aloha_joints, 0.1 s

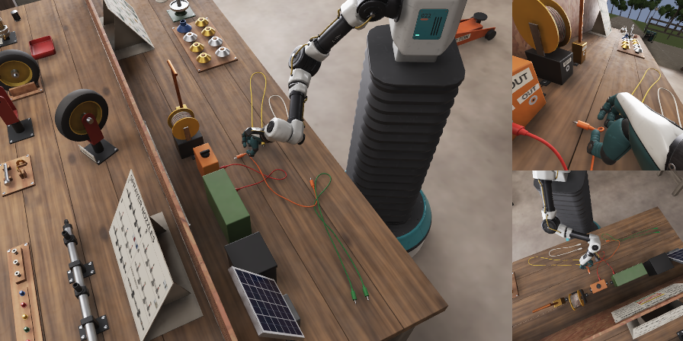R joints -12 39 86 3 -99 161, 226 -602 26, 19 -36 -91, -89 -46 0, 10, tips 18 29 106, 18 65 108, 6 43 75, -10 40 66, -21 39 59. Torso joints 453. Base. Camera 1358 -391 1313, -62 -10 -78, -9 99 -5
[-0.214, 0.674, 1.509, 0.057, -1.733, 2.804, 0.11, 0.018, 0.029, 0.106, 0.018, 0.065, 0.108, 0.006, 0.043, 0.075, -0.010, 0.040, 0.066, -0.021, 0.039, 0.059, 0.453, 0.000, 0.000, 0.000]

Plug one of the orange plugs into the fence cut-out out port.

[-0.158, 0.643, 1.374, 0.006, -1.624, 2.748, 0.11, 0.018, 0.029, 0.106, 0.017, 0.066, 0.108, 0.006, 0.043, 0.074, -0.010, 0.040, 0.066, -0.022, 0.039, 0.059, 0.453, 0.000, 0.000, 0.000]
